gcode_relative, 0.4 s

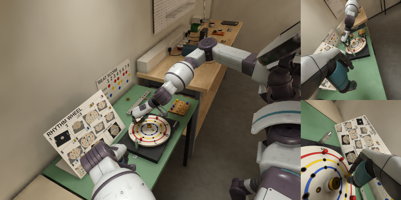R 755 -5 91, 30 -19 -93, 75 66 10, 0, tips 21 44 153, 24 73 155, 9 56 79. L 598 388 215, 1 0 -100, -42 91 0, 42, tips 22 -27 153, 34 -89 154, 9 -89 154. Base. Camera 246 748 923, 39 -70 -60, -89 -46 -4

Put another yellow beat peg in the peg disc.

T1 G91 G1 X0.3 Y0.0 Z-6.8 A0.0 B0.0 C0.0 S0.0
